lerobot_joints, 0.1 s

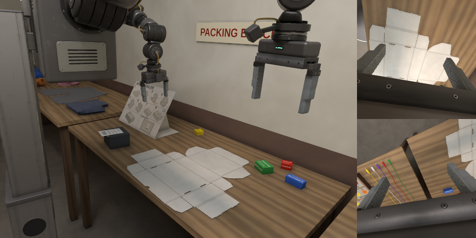R joints -13 117 7 120 -69 19 129, 364 -521 460, 1 1 -100, 1 100 1, 110. L joints 97 27 -114 123 -70 -10 100, 440 193 302, 8 1 -100, 99 11 8, 110. Torso joints 937. Base. Camera -99 -848 583, 52 80 -32, 85 -53 4
{"right_j1.pos": -12.6, "right_j2.pos": 116.6, "right_j3.pos": 7.0, "right_j4.pos": 120.0, "right_j5.pos": -69.4, "right_j6.pos": 19.1, "right_j7.pos": 128.7, "right_grip.pos": 100, "left_j1.pos": 97.0, "left_j2.pos": 27.0, "left_j3.pos": -113.8, "left_j4.pos": 122.5, "left_j5.pos": -70.1, "left_j6.pos": -10.3, "left_j7.pos": 99.9, "left_grip.pos": 100, "t1.pos": 937.4, "forward.pos": 0.0, "left.pos": 0.0, "turn_left.pos": 0.0}

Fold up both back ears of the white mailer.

{"right_j1.pos": -8.2, "right_j2.pos": 113.4, "right_j3.pos": 1.8, "right_j4.pos": 119.4, "right_j5.pos": -69.2, "right_j6.pos": 18.2, "right_j7.pos": 125.5, "right_grip.pos": 100, "left_j1.pos": 96.8, "left_j2.pos": 27.0, "left_j3.pos": -113.9, "left_j4.pos": 122.4, "left_j5.pos": -70.0, "left_j6.pos": -10.4, "left_j7.pos": 99.8, "left_grip.pos": 100, "t1.pos": 938.5, "forward.pos": 0.0, "left.pos": 0.0, "turn_left.pos": 0.0}
